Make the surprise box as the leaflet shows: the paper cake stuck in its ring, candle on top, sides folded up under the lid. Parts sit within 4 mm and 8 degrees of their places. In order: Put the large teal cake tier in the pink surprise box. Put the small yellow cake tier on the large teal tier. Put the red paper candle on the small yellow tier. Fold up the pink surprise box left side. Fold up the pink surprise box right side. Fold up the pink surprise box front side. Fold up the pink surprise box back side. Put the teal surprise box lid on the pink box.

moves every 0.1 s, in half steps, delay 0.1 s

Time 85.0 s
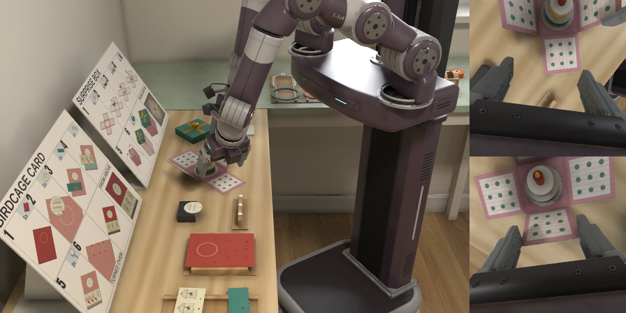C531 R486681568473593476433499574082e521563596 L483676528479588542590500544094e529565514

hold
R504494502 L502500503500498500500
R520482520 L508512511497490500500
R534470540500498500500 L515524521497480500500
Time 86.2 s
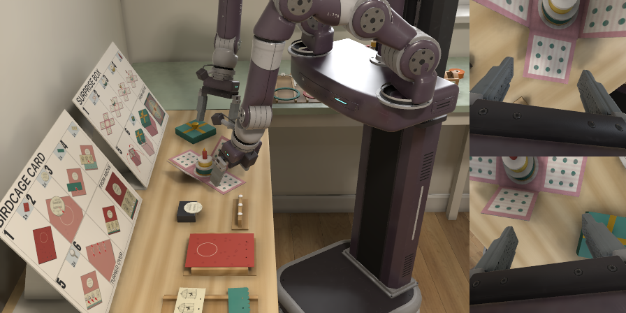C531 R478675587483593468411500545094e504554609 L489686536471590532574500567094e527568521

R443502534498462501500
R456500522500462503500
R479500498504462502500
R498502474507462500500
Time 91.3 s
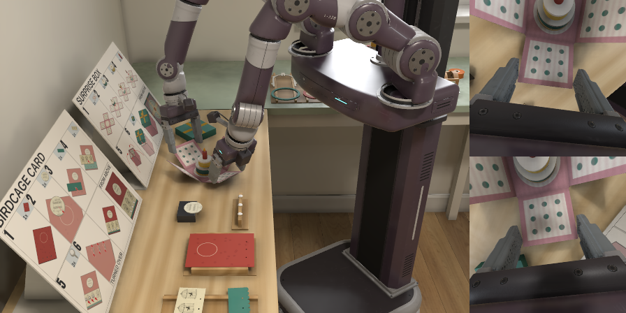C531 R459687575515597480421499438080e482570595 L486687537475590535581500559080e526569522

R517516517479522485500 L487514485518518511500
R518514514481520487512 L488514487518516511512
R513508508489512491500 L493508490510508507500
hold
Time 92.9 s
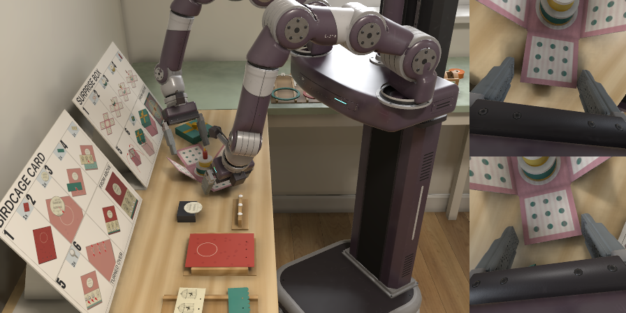C531 R461692579526583451412499452092e475582610 L484692533474583549588500547092e524579512

L503498500
hold
R503498500501500502496
L500498500500500500496
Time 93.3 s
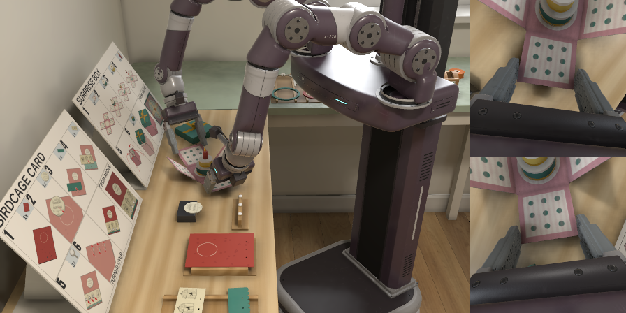C531 R461691579526583450412499452080e475582610 L484692533473583550588500547080e524579511

hold
hold
R502498499500498500500
hold
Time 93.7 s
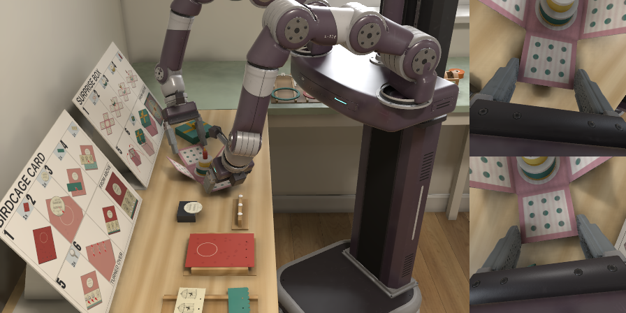C531 R461691579526583451412499453080e475581610 L484692533474583550588500547080e524579512

R504498499
L503498500
R505496496 L502496503497500500500
R507492493505498504500 L499492506493500498500
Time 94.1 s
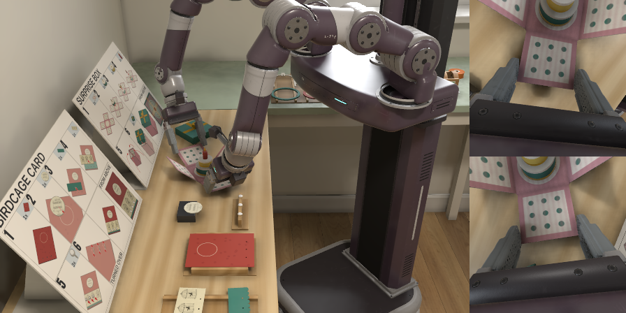C531 R461691579526583451412500453080e475581610 L484692533474583549588500547080e524579512

R509486489516500508500 L498486511484500492500
R511478485525500511500 L495480516478500486500
R514474478525500514500 L493476520475500486500
R513472473521500512500 L488472524480500490500
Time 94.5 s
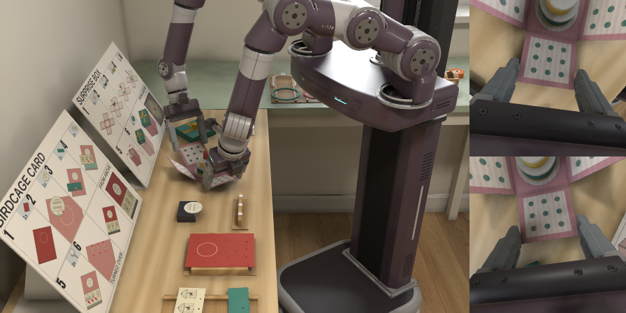C531 R462688578519591464412500452080e478575605 L483689535481591536588500547080e524574518

R516470468504500502500 L484472529494500499500
R519470464490500493500 L481470531510502507500
R522474462478500486500 L480472537521502512500
R522478459473502483500 L478478541528500514500
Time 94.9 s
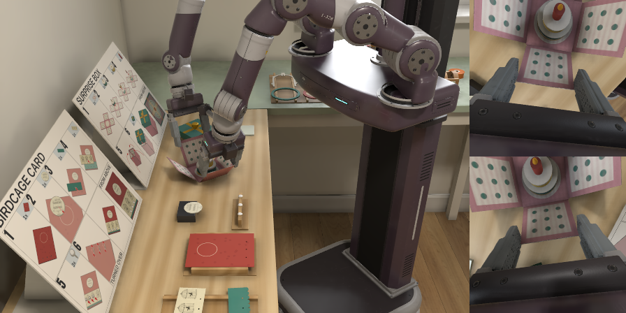C531 R465682573517593467413499451080e484567599 L481682539482593533588501547081e525569524

R524484458471502481500 L476484542531498515500
R525488457473504483500 L476488542531496515500
R524496458477504485500 L476496542527496513500
R523502461479504485500 L478502538523496511500
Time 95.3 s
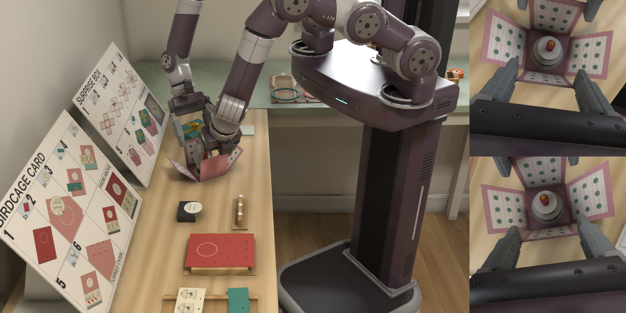C531 R469678566526584453413499451080e483568600 L477678546475584548589501545081e525569523

R519506469485504489500 L482506530517496507500
R515508477487504492500 L488510521512496506500
R509508486 L493508510
R505506494498502497500 L498508501503498500500
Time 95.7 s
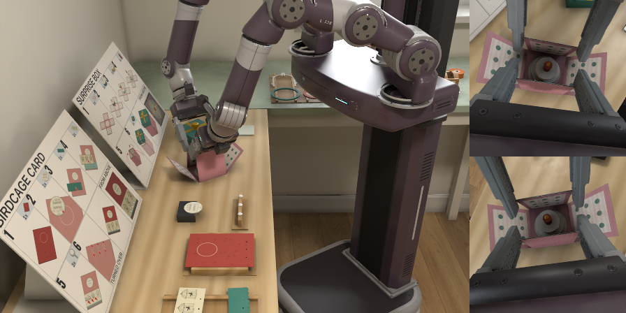C531 R472678559531576443413499451080e481571599 L473678553469576558589501546080e523573524

R498502507502502499500 L505504489500498500500
R493498520503502500500 L512500479496498498500
R485500533507502502500 L520500466492498496500
R479502542508500504500 L524504458492500496500
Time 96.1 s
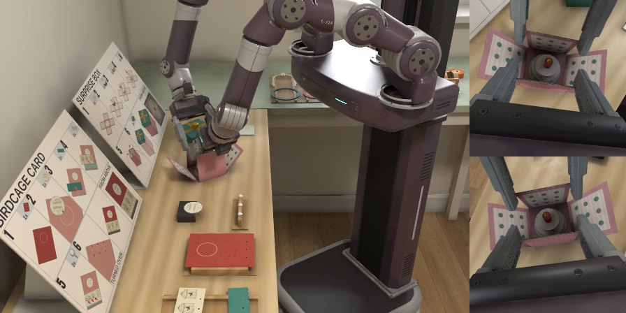C531 R471677561531576443412500452080e481572601 L475677551470576557588500547080e524572522

R479510545509500506500 L524510455492500496500
R480514544509498506500 L524516458492500496500
R486518535509498506500 L520516466492498496500
R490516524 L516514474
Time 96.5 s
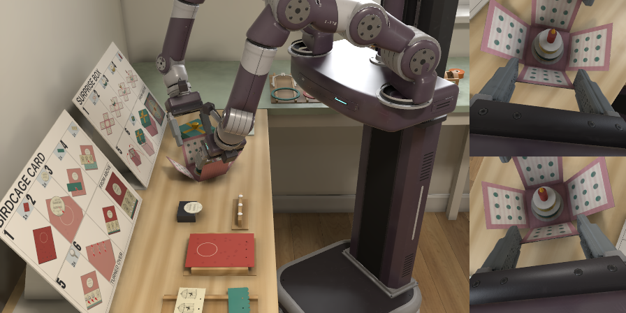C531 R466679570529579446412500453081e480572606 L479680543471579554589501546081e525572518

R495508514505500504500 L510508483495496496500
hold
hold
hold
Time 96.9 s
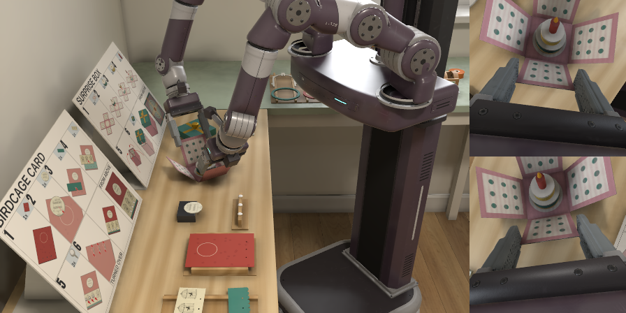C531 R465681572529580448412500452080e479573607 L480681540472580553589500546080e525572516

R501498502501500502514 L503500498499498498514
hold
hold
hold
hold
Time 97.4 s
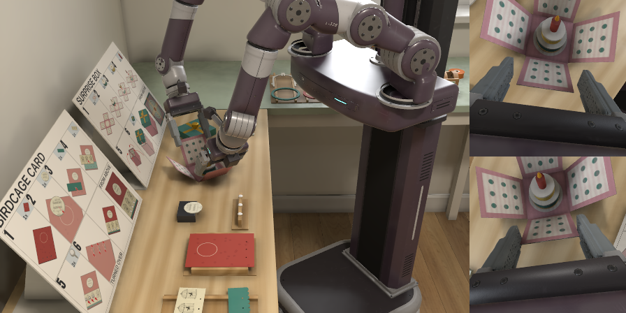C531 R465681572528581448412500452080e479573607 L480681540472581552588500547094e525572516

hold
hold
hold
R495492514 L509490486501500502500
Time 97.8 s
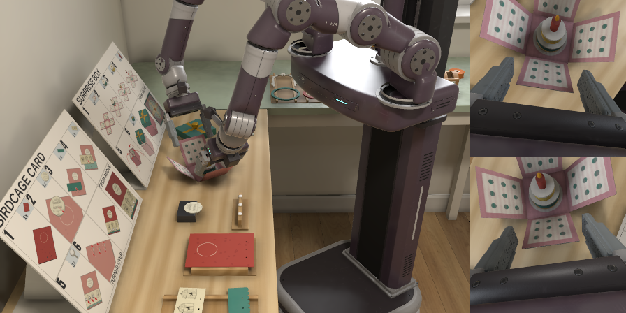C531 R465681572528581448412500452094e479573607 L480681540472581552588500547094e525572516

R484478536499500498500 L523476464502500503500
R479470552496504498500 L535470457502494503500
R484472559496510498500 L544476468501486502500
R490480554497520500460 L540486491500476500500
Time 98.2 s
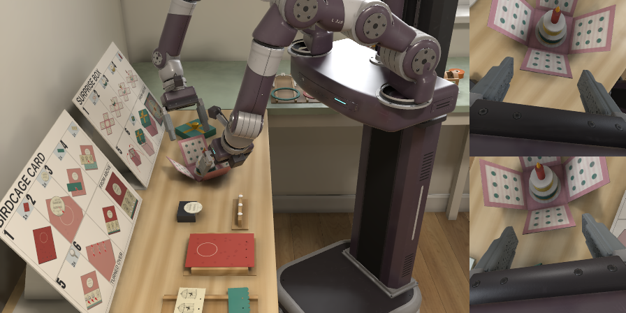C531 R462678578528580447412500453094e479572612 L484678534470580553588501548094e529568512

R497486544497528500460 L533496508500468500500e509478509
R503492538497534500467 L529498516502464503500e503486515
R504496536500538500500 L527500517505464506500e502494513
R507500537500538500500 L525502521508466507500e499506518
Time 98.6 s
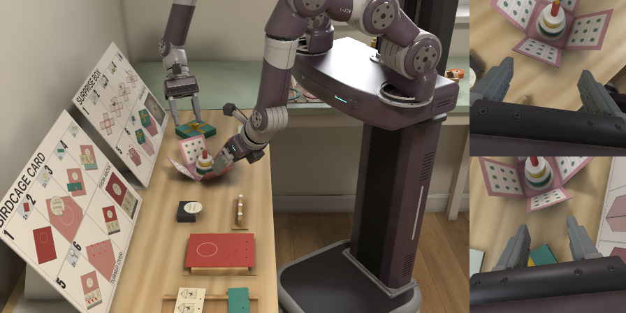C531 R460675587520578441406499467054e481568621 L490676534461579547577501563094e531563513

R507496537500536500500 L524506522509466509500
R507498537500534500500 L523510525508466511500
R508498534500532500500 L523512525507468510500
R508498534499532498500 L524512527506470508500
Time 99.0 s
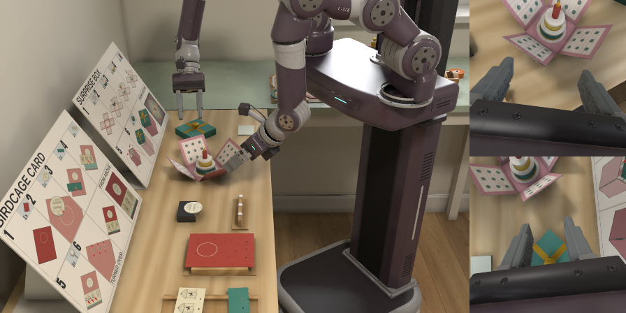C531 R461675596502578437400499497046e484565628 L495677539444573538557501582094e530566517

R506498535497534500500 L523512525506476508500
R507498537498536501500 L520512520503482508500
R508496539500536500500e510496517 L517506513502490503500e557514530
R510496537500534500500e513492528
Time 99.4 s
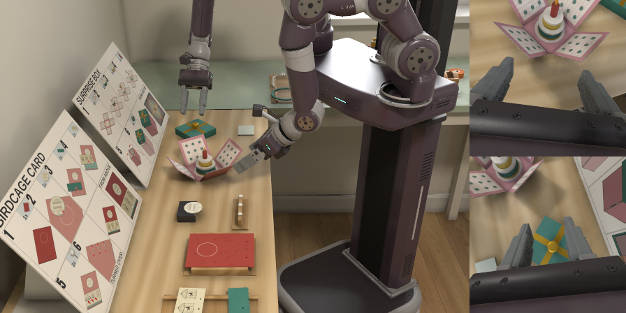C531 R462675604486577438402500522046e488564635 L499680545433568530541501591094e535572527

R507498530500528500500 L504500499
R503498520500520500500 L502502499500500500500
R503498510500510500500
R502498503500504500500
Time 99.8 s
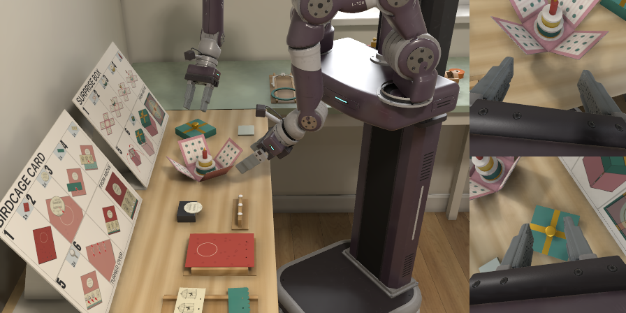C531 R463674610474577442409500541046e490563640 L500681545432568529539500592094e539573528

R504498499
hold
hold
R502502499
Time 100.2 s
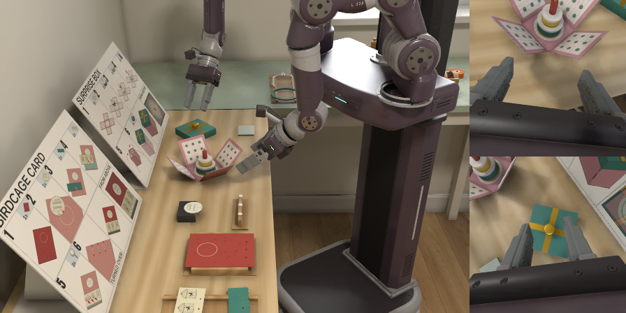C531 R463674611473577442410500543046e491563640 L500681545432568529539500592094e539573528

R500518493
R501536487500500503500
R501542484
R498538487
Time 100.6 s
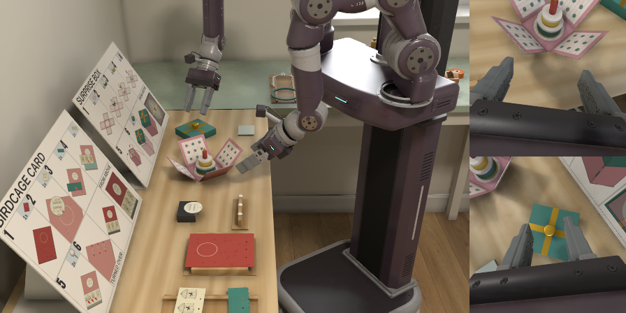C531 R463678609473577442410500543046e488566640 L500681545432568529539500592094e539573528

R498532487
R501528487
R500516493
hold
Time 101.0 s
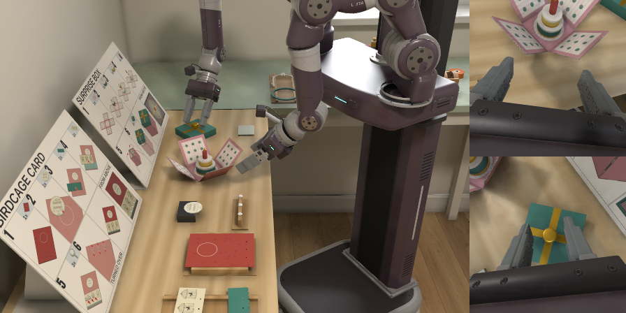C531 R462686607472576442410500543046e485574639 L500681545432568529539500592094e539573528

hold
R502498499500500500460
R502498499500500500460
R502498499500500500472
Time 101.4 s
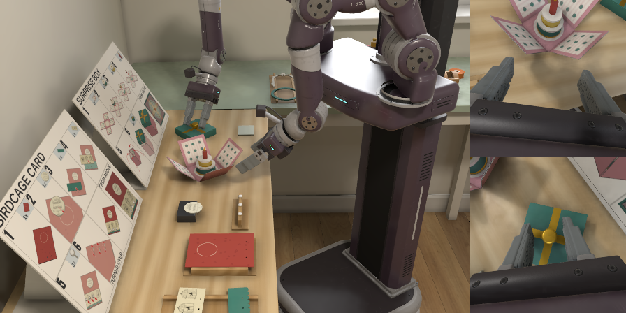C531 R462687606472576442410500543043e484575638 L500681545432568529539500592094e539573528

hold
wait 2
R503464500
R500430497
R497408485500500497500
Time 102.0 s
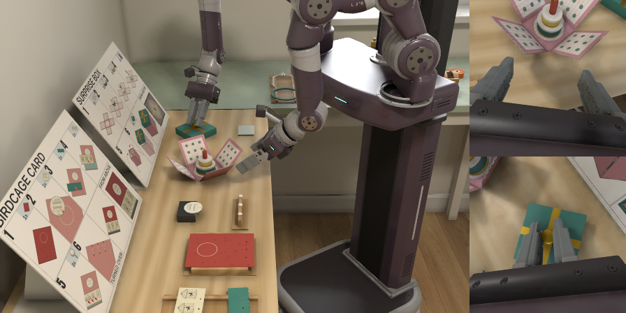C531 R462685606472576442410500543020e485572638 L500681545432568529539500592094e539573528

R492408469498502494500
R483432443495506484500
R476460419494510472500 L502498499
R469478404493514466500
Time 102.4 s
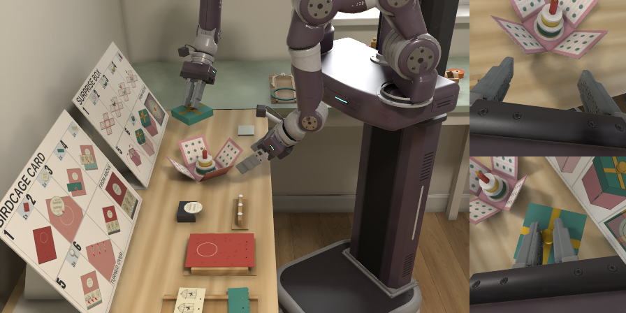C531 R460669602473577442410502545020e491557630 L500681545432568529539500592094e539573528

R468486398493516466500
R469488396494516468500
R470488398494514468500
R475492407492514466500
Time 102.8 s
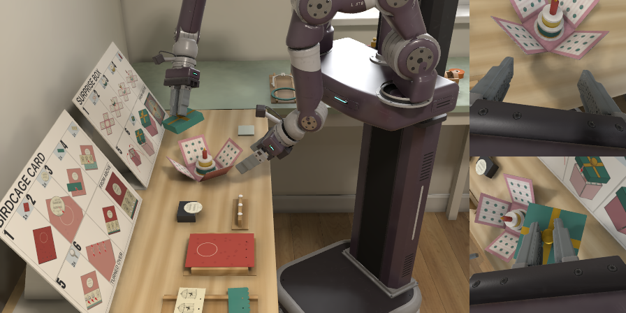C531 R453665580489580441420529553020e488556615 L500681545432568529539500592094e539573528

R479500424492514469500
R483514443496510481500
R488526459
R495520476
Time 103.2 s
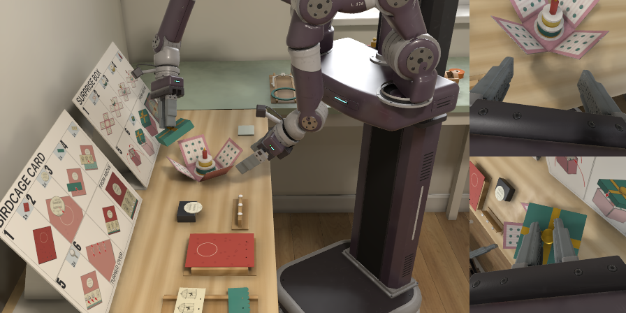C531 R448666564501579439433546558020e483562606 L500681545432568529539500592094e539573528

R500506493498502501500
R502498499
hold
R502500499 L500500500
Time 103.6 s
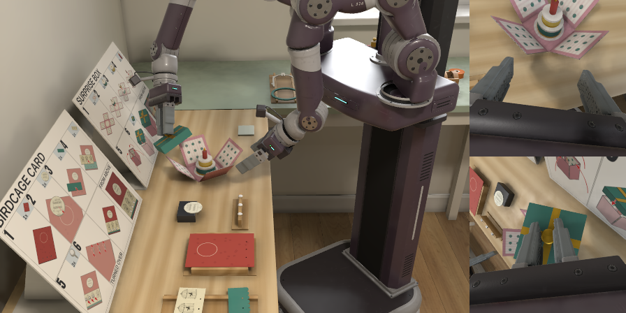C531 R447669561501579438434547559020e482565604 L500681545432568529539500592094e539573528

R502506499e497504500 L492506503e502506506
R502512499e496506498 L486512508e505512511
R503516500e496506498 L480516510e507516512
R503518500e494510499 L480516510499500498500e504518512
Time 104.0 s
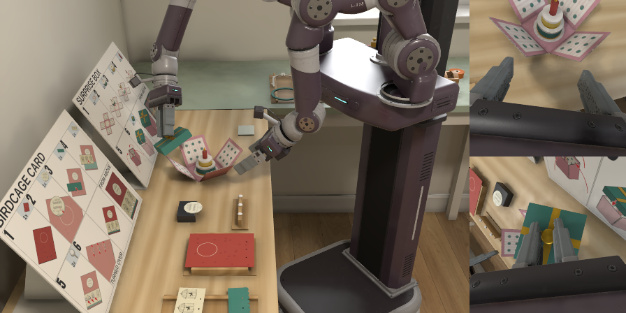C531 R447670561501579438434547559020e481566604 L498682546432568529539500592094e539574529

R502516499e494510499 L481514509e501516509
R502510499 L485512506e500514507
R508500497e499506498 L489506505e504510505
R516492495e500498497 L491500504500500500497e505504504
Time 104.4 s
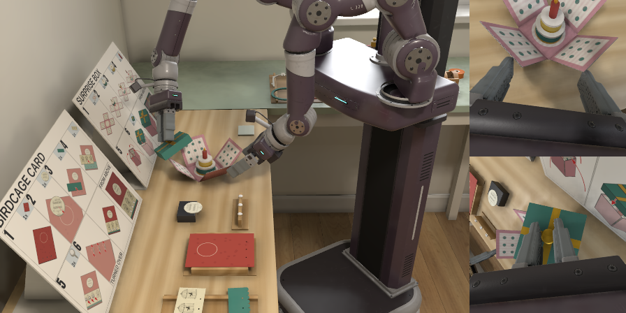C531 R447674561501579438434547559020e480569603 L494686548433568529539500592094e540577531

R521486495500500503500 L492492503e504498502
R521486495e505492496 L495494504500500500497e507498502
R522486494501500504500e503494498 L491490504e510496503
R522484494502500506500e514478492 L488488504500500500496e508496501
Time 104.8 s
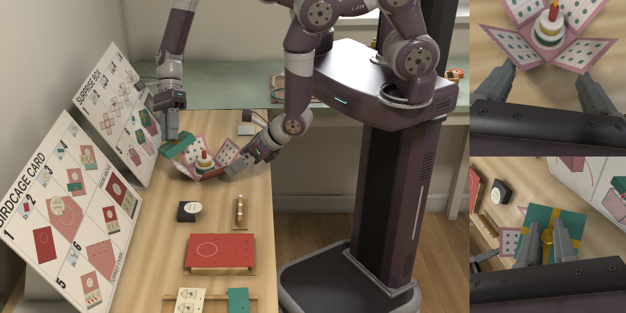C531 R450673560500578438433546559020e482566603 L492686549433569529539500592088e541578532

R525484494503500508500e517478490 L490490503
R527484493503498508500e517478490 L488490504500500500494
R529486492502498506500e517480490 L486492505
R531486492504500505500e520480490 L484496505501500502494
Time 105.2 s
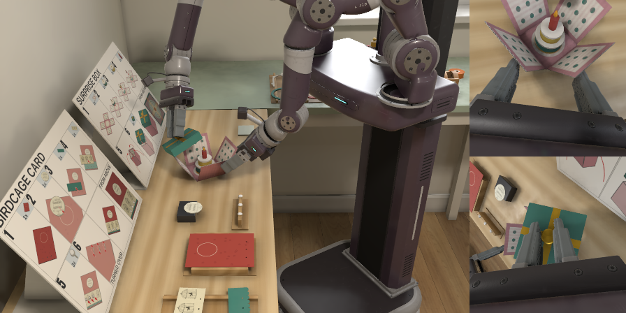C531 R454669559495579439431542559020e485561601 L489684550433569529539500592078e542576533

R531486492502500506500 L485498506
R530486490502500506500 L486498505500500500490
R531490492502500506500 L489498505
R531490492502500506500 L491498504500500500493
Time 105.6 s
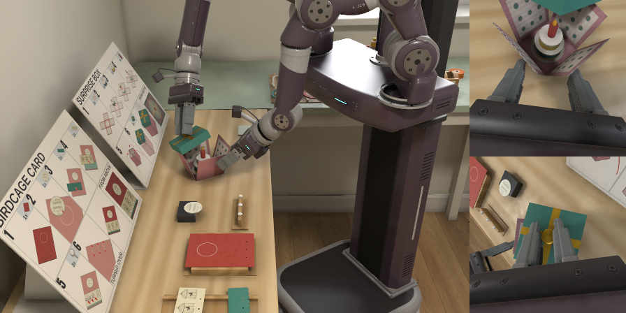C531 R460667557492580441429537560020e489557599 L485683551433568529539500592062e541577534

R531492492502498506500 L492498503
R529494492502498506500 L492498503498500501492
R522496494501500504500 L494498502
R521498495501500504500 L497498502
